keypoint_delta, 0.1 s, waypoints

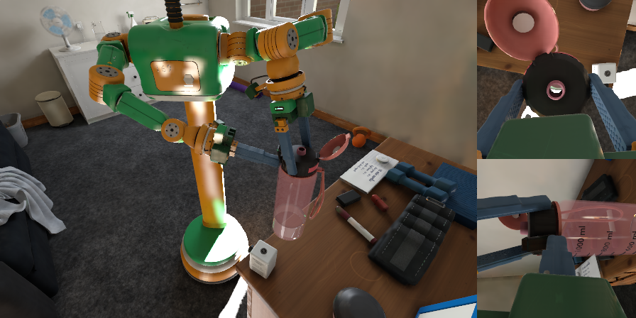R 71 328 402, 95 22 -21, -22 98 4, 0. L 124 312 389, 26 95 -18, -56 0 -83, 73. Camera 585, -1 63 78, 100 2 0

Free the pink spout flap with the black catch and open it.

R485499506499499498499499498 L497499501504501509494500495
